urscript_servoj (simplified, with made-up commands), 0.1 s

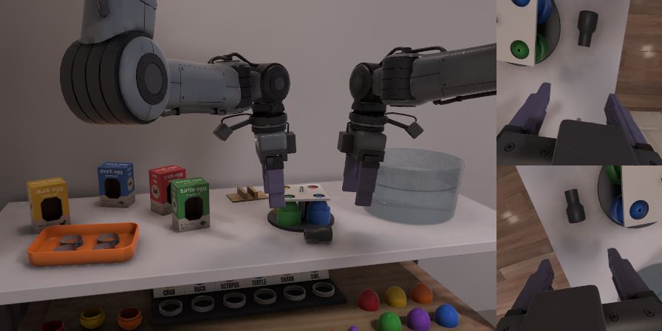R joints -36 13 -28 122 19 -81 -70, 182 -127 102, 1 9 -100, 99 -15 0, 76. L joints -20 10 -35 113 -29 -88 -34, 205 31 102, -1 -9 -100, -99 15 0, 76. Torso joints 698. Base. Camera -586 257 371, 94 -21 -25, -22 -98 0
right: servoj([-0.6271, 0.2253, -0.4931, 2.1346, 0.3252, -1.4180, -1.2220])
right: rq_move(48)
left: servoj([-0.3504, 0.1778, -0.6106, 1.9671, -0.4988, -1.5354, -0.5896])
left: rq_move(48)
set_torso([0.698])
set_base([0.000, 0.000, 0.0000])

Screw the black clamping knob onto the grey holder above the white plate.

right: servoj([-0.6228, 0.2228, -0.4891, 2.1342, 0.3236, -1.4200, -1.2247])
left: servoj([-0.3452, 0.1744, -0.6086, 1.9645, -0.4990, -1.5359, -0.5919])
set_base([-0.033, 0.004, 0.0000])
